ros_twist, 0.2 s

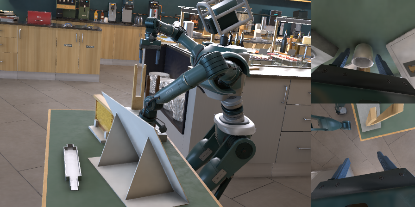R 359 -269 285, -1 0 -100, 99 17 -1, 82. L 439 303 24, 31 -25 -92, 62 78 0, 76. Base. Camera 523 1796 598, -10 -96 -26, -99 8 9

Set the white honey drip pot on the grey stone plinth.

right_twist: {linear: {x: 0.000, y: 0.000, z: 0.000}, angular: {x: 0.00, y: 0.00, z: 0.00}}
right_gripper: {position: 0.082}
left_twist: {linear: {x: 0.000, y: 0.000, z: 0.000}, angular: {x: 0.00, y: 0.00, z: -0.04}}
left_gripper: {position: 0.038}
cmd_vel: {linear: {x: 0.000, y: 0.000}, angular: {z: 0.00}}
